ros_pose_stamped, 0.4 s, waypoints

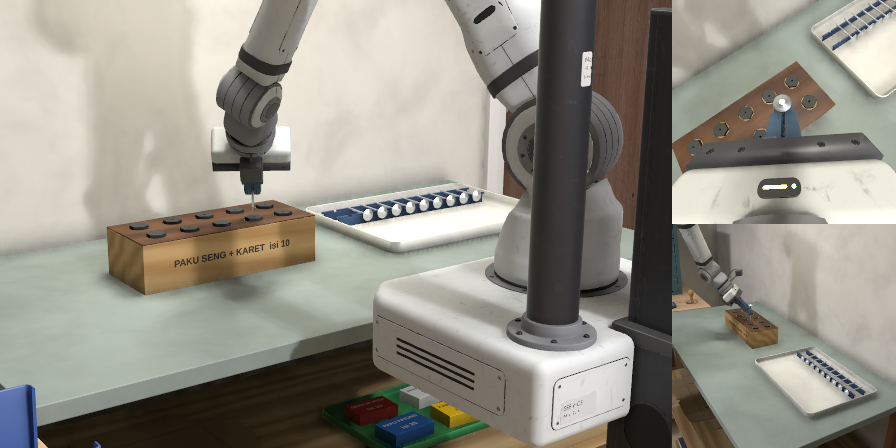R 587 94 127, 60 -37 -71, -53 -85 0, 2. Base. Camera -813 948 506, 78 -56 -26, -58 -81 0
pose: {position: {x: 0.5866, y: 0.0943, z: 0.1270}, orientation: {x: 0.888, y: -0.256, z: 0.366, w: 0.105}}
gripper: {position: 0.0022}
base: {forward: 0.0000, left: 0.0000, turn_left: 0.000}

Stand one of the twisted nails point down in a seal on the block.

pose: {position: {x: 0.6334, y: 0.0937, z: 0.1322}, orientation: {x: 0.888, y: -0.256, z: 0.366, w: 0.106}}
gripper: {position: 0.0002}
base: {forward: 0.0002, left: 0.0000, turn_left: 0.000}
